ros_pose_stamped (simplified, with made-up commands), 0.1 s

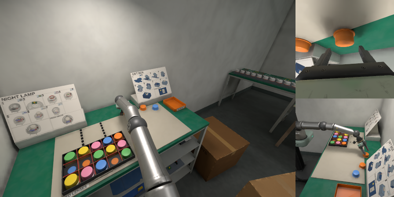R 892 -185 63, 56 -31 -76, 41 91 -7, 80. Base. Camera 9 103 708, 73 -45 -52, -52 -85 0
pose: {position: {x: 0.8919, y: -0.1853, z: 0.0634}, orientation: {x: 0.187, y: 0.921, z: -0.104, w: 0.327}}
gripper: {position: 0.0800}
base: {forward: 0.0000, left: 0.0000, turn_left: 0.000}

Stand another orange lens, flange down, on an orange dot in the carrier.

pose: {position: {x: 0.8950, y: -0.1860, z: 0.0494}, orientation: {x: 0.187, y: 0.920, z: -0.104, w: 0.327}}
